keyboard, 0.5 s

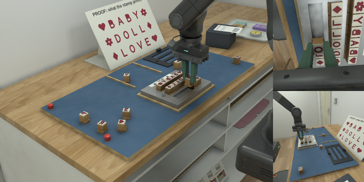R 157 531 1034, 1 100 0, -75 0 67, 19. Camera 604, -2 48 87, 100 4 0

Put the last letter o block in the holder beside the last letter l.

> d1 f22 w2 x19
